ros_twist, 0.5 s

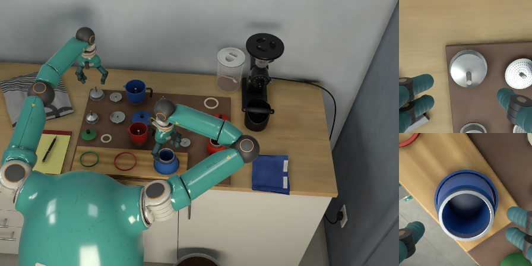R 370 -202 112, 1 -1 -100, 86 -51 1, 81, tips 0 -50 145, 12 49 146, -12 48 147. L 690 168 102, 0 0 -100, -1 -100 0, 62, tips 0 40 145, 12 -39 146, -12 -39 146. Base. Camera -676 -410 1551, 62 5 -78, 14 -99 4

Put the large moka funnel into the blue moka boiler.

right_twist: {linear: {x: 0.000, y: 0.000, z: 0.001}, angular: {x: 0.00, y: 0.00, z: 0.00}}
right_gripper: {position: 0.082}
right_thumb: {thumb_x: 0.000, thumb_y: 0.000, thumb_z: 0.000}
right_index: {index_x: 0.000, index_y: 0.000, index_z: 0.000}
right_middle: {middle_x: 0.000, middle_y: 0.000, middle_z: 0.000}
left_twist: {linear: {x: -0.001, y: -0.009, z: -0.086}, angular: {x: 0.00, y: 0.00, z: 0.00}}
left_gripper: {position: 0.062}
left_thumb: {thumb_x: 0.000, thumb_y: 0.000, thumb_z: 0.000}
left_index: {index_x: 0.000, index_y: 0.000, index_z: 0.000}
left_middle: {middle_x: 0.000, middle_y: 0.000, middle_z: 0.000}
cmd_vel: {linear: {x: 0.000, y: 0.000}, angular: {z: 0.000}}
